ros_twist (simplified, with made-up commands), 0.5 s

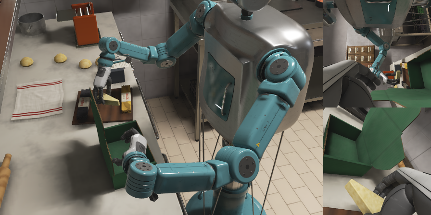R 499 -264 124, 0 0 -100, 70 71 0, 36, tips 15 20 124, 21 68 125, 4 73 125. L 538 196 265, 42 -70 -58, 67 67 -32, 55, tips 15 -12 124, 21 -82 126, 4 -82 125. Base. Camera 660 917 987, -26 -74 -62, -94 35 -3

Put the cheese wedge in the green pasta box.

right_twist: {linear: {x: -0.066, y: 0.229, z: 0.001}, angular: {x: -0.01, y: 0.01, z: -0.24}}
right_gripper: {position: 0.021}
right_thumb: {thumb_x: 0.000, thumb_y: 0.000, thumb_z: 0.000}
right_index: {index_x: 0.000, index_y: 0.000, index_z: 0.000}
right_middle: {middle_x: 0.000, middle_y: 0.000, middle_z: 0.000}
left_twist: {linear: {x: 0.000, y: 0.000, z: 0.000}, angular: {x: 0.00, y: 0.00, z: 0.00}}
left_gripper: {position: 0.055}
left_thumb: {thumb_x: 0.000, thumb_y: 0.000, thumb_z: 0.000}
left_index: {index_x: 0.000, index_y: 0.000, index_z: 0.000}
left_middle: {middle_x: 0.000, middle_y: 0.000, middle_z: 0.000}
cmd_vel: {linear: {x: 0.000, y: 0.000}, angular: {z: 0.000}}
